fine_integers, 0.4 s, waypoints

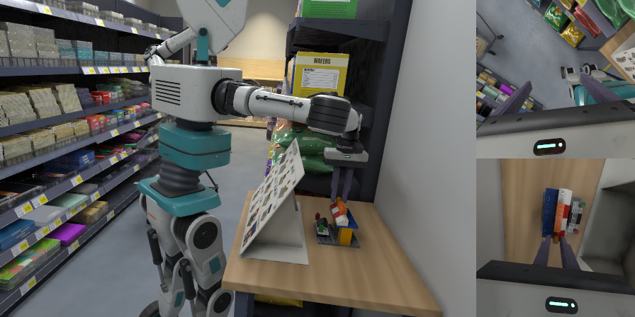R 320 -452 109, 0 0 -100, -68 73 0, 25. L 270 280 409, 0 0 -100, 0 -100 0, 128. Base. Camera -581 -958 520, 63 72 -29, 76 -65 5
32049,-45186,10904,-11507,29217,-32,2459,26998,27961,40934,31404,28,-66,12800,0,0,0

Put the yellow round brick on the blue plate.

31952,-45136,13602,-11504,29214,-26,6354,26972,27928,40911,31404,26,-62,12800,-23,-2,1
